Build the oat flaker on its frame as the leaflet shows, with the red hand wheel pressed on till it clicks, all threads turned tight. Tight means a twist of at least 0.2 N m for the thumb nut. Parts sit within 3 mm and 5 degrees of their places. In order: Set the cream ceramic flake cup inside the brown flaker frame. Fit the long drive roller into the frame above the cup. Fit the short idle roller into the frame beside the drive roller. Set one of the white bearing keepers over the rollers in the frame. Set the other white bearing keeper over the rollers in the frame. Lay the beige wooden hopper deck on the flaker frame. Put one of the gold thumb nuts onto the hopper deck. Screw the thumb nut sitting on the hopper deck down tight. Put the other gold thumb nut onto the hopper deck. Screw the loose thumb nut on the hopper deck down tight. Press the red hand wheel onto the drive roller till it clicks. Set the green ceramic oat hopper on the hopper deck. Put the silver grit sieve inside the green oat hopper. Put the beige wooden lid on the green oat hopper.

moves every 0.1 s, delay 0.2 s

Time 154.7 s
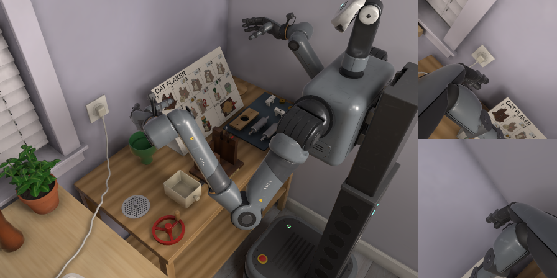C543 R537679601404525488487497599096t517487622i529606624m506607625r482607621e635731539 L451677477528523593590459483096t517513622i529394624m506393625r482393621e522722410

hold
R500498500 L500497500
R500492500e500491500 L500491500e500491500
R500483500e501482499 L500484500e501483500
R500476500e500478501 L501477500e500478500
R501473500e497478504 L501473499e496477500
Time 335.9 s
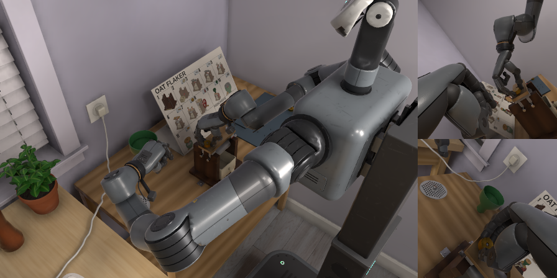C543 R495722480501600499408501538016t515531623i525564624m506564624r486543556e593684521 L462707450533575558463567435000t523456580i524452624m506456575r487460567e478651343

R499500501500507500500
hold
hold
Rt509537482i498482493m500480491
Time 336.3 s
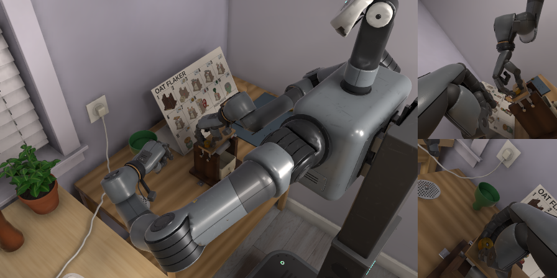C543 R495722480501600499411501546016t515531623i525564624m506564624r486543556e592686519 L462707450533575558463567435000t523456580i524452624m506456575r487460567e478651343

R499499501t503514496i499494498m500493497
Rt500499500i500501500m500501500 L500500500
R499500500i500501500
Rt500499499i500502500m500502500
R500500500t500500499i500502500m500502500
Rt500495500i501506500m500506500r500499502
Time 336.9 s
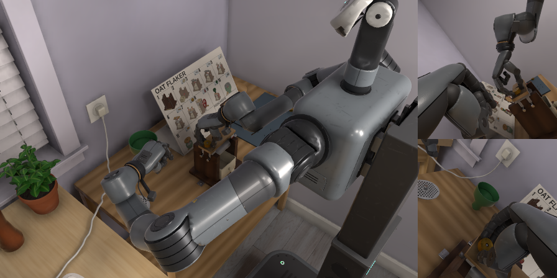C543 R495722480501600499411501546022t515527623i525565624m506566624r486543556e592686519 L462707450533575558463567435000t523456580i524452624m506456575r487460567e478651343

Rt501493500i501507500r500499505
Rt502494501i500505501m500503500r500499505
Rt502498501i500501501r500499505
Rr500499505
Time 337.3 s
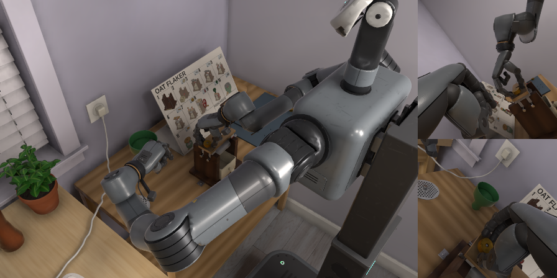C543 R494722480501600499411501546033t515522623i526572624m506571624r487542559e592686519 L462707450533575558463567435000t523456580i524452624m506456575r487460567e478651343

Rt500502500r500499505
Rt500501500
hold
hold
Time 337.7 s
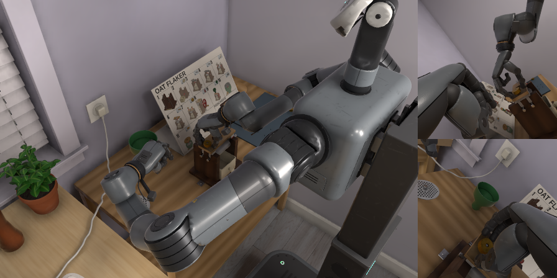C543 R495722480501600499411501546034t517522624i526572625m506571624r487541566e592686519 L462707450533575558463567435000t523456580i524452624m506456575r487460567e478651343

Rt500503500i500498500
Rt501509498i500495499m500497499r500500499
Rt500503500i500498500m500499500r500499500
Rt500498500i500501500r500500501
R500500500500493500500m500501501r500500501
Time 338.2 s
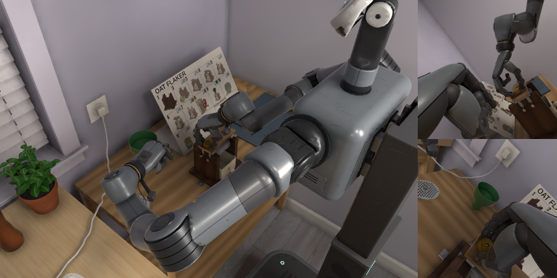C543 R495722480501600499411501546026t517527623i525568624m506570624r487540566e592686519 L462707450533575558463567435000t523456580i524452624m506456575r487460567e478651343

R500500500500480500500
R501499502500471500500
R501499502500468500500e511478521
R501499501500475501500
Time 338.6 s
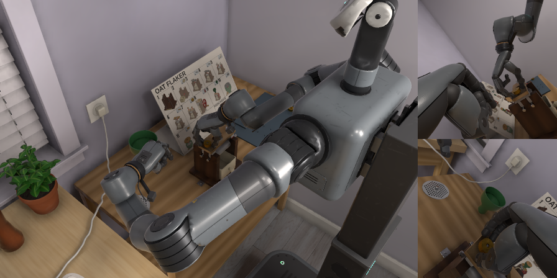C543 R495722480501600500403501522031t517523623i526570625m506571625r487540567e595682523 L462707449533575558463567435000t523456580i524452624m506456575r487460567e478651343

R500499500500488501500
R500499499500496500500
hold
R500500500t500505500i499495500m500494500
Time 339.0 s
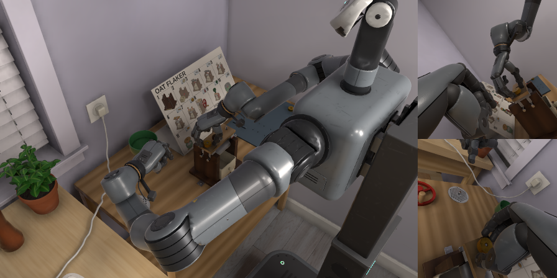C543 R495722480500600500400500499031t517523623i526570625m506571625r487540567e597677527 L462707450533575558463567435000t523456580i524452624m506456575r487460567e478651343

Rt500511500i499489500m500489500 L500500500
Rt500506499i500497499m500497499r500500499
Rt502521493i499491497m500492496r500500498
Rt505539482i499482493m500484491r500500497
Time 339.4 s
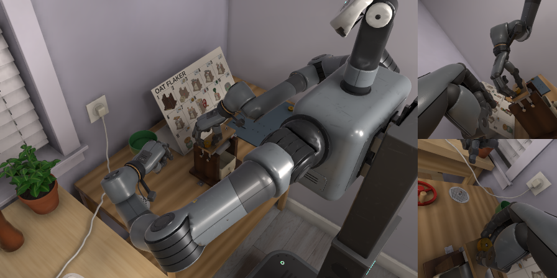C543 R495722480500600500400500499021t517527624i525565625m506565625r487540567e597677527 L462707450533575558463567435000t523456580i524452624m506456575r487460567e478651343

Rt507548472i498476490m500477488r500500497
R499499500500502500500r500500497
R499499500500504500500t509547472i498474489m500475487r500500497
R498499500500506500500r500500497
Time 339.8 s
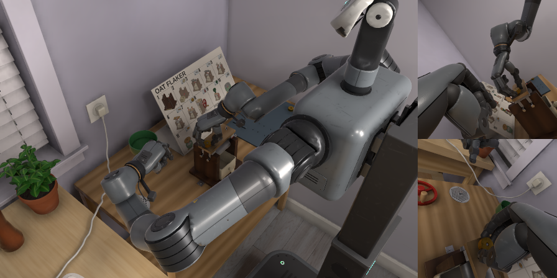C543 R495722480501600500400501500017t515531622i525564624m506565624r487540563e597677527 L462707449533575558463567435000t523456580i524452624m506456575r487460567e478651343

R498499501500507500500r500500497
R499499501500507500500
R499499501500507500500t511548471i498475489m500476488r500501497
R499499501500507500500
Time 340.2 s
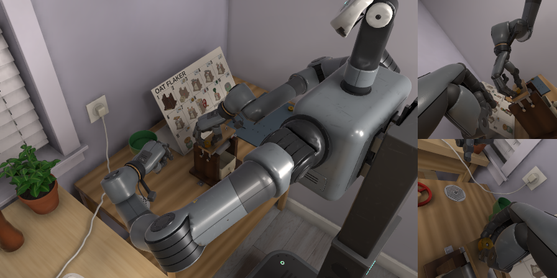C543 R495722480501600500400501509017t514530623i525563624m506564624r487540559e596679526 L462707449533575558463567435000t523456580i524452624m506456575r487460567e478651343

R499499501500507500500
R499500502500507500500t512547471r500501499 L500500501
R499500502500507500500
R499499502501507500500
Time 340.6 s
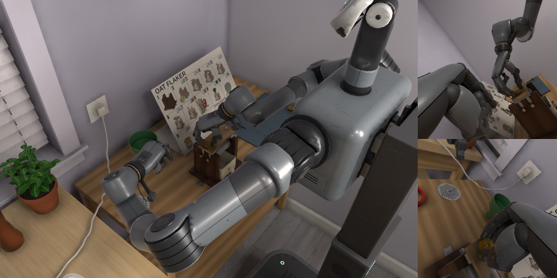C543 R495722479501600499402501519017t514531623i525562624m506565624r487542557e595681524 L462707449533575558463567435000t523456580i524452624m506456575r487460567e478651343

R499499502501507500500
R499500502500507500500
R500500502500507500500
R500499502500507500500t513546473i498477490r500501500
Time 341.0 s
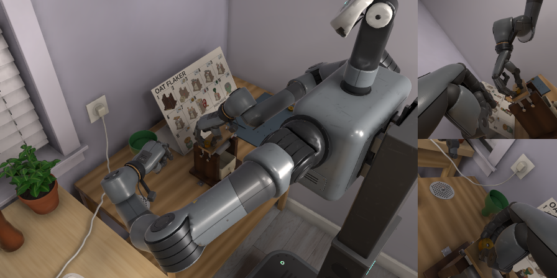C543 R495722479501600500404501528016t513530622i525563624m506564624r487542557e594683522 L462707449533575558463567435000t523456580i524452624m506456575r487460567e478651343

R499500502500507500500
R499500501500507500500
R500499501500507500500t513546474m500478489
R500500501500507500500
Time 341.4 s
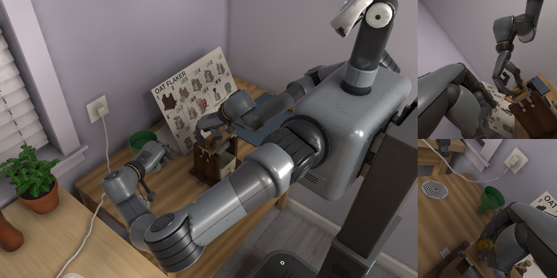C543 R495722480501600499407501537016t514530623i525563624m506564624r486543557e593684521 L462707450533575558463567435000t523456580i524452624m506456575r487460567e478651343

R499500501500507500500t512544475i498478491e495501497
R499500501500506500500m500479489
L500500500
hold
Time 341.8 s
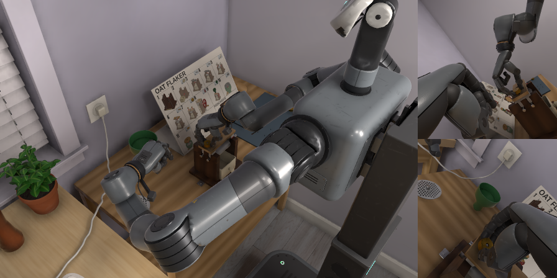C543 R495722480501600499411501545016t515530623i525563624m506564624r486543557e592685519 L462707450533575558463567435000t523456580i524452624m506456575r487460567e478651343

hold
Rt506525491i499489496m500489495
Rt499500500i500499500m500499500
Rt500499500i500501500m500501500
R500500500t500499500i500502500m500501500
Rt501500499i500502500m500502500
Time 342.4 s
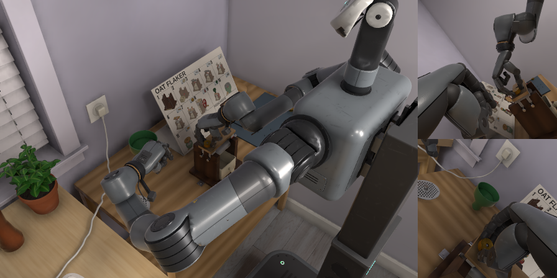C543 R494722480501600499411501546021t514527623i525564624m506565624r486543557e592685519 L462707449533575558463567435000t523456580i524452624m506456575r487460567e478651343

Rt501499499i500503500m500503500
R500500500t501493500i501507500m500507500r500499504
Rt502493500r500499505
Rt501496501i500503500m500503500r500499505
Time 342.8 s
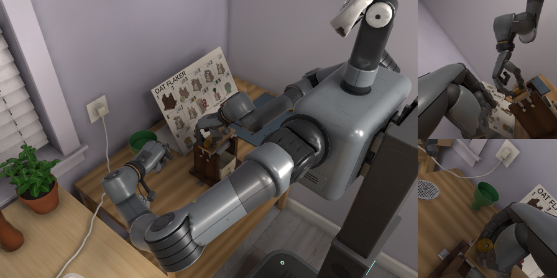C543 R495722480501600499411501546027t515525623i525568624m506569624r486543558e592685519 L462707450533575558463567435000t523456580i524452624m506456575r487460567e478651343

Rt501500500i500501500r500499505
Rr500499504
Rt500501500r500499504
hold
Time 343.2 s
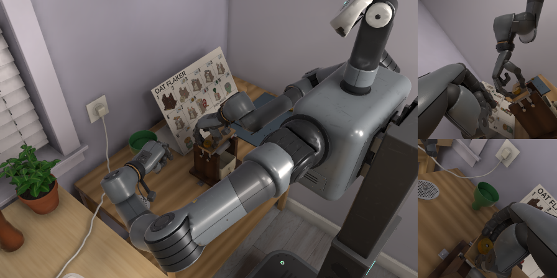C543 R494722480501600499411501546034t517521623i526571624m506572624r487541564e592685519 L462707450533575558463567435000t523456580i524452624m506456575r487460567e478651343

hold
Rt500502500m500499500
Rt501513497i500494499m500494498r500500498
Rt500503500i500499500m500499500r500499500
Rt501513497i499493499m500493498r500500498
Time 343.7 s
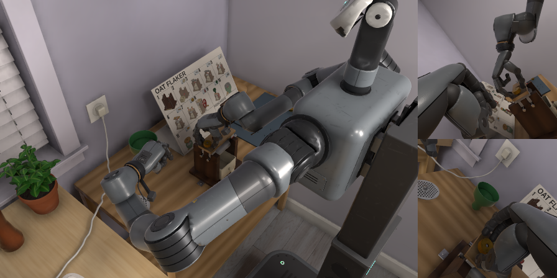C543 R494722480501600499411501546029t517525623i526570624m506570624r487541566e592685519 L462707450533575558463567435000t523456580i524452624m506456575r487460567e478651343

Rt500495502i500502501m500502502r500500501
Rt500494502m500503501
R500500501500488500500t500492502
R500501500501467500500t500497500
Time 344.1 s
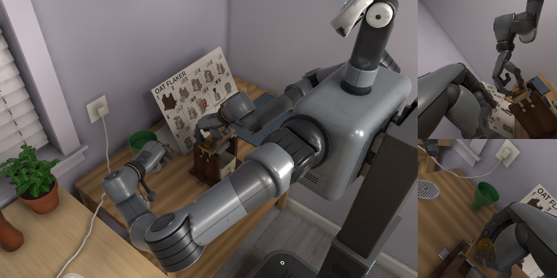C543 R495722480501600499411501546028t517525624i526569624m506569624r487540566e592685519 L462707449533575558463567435000t523456580i524452624m506456575r487460567e478651343

R501500500501453500500t500500499
R502499501500448500500t500502499e510461529
R502499502499448500500
R501499502499451500500
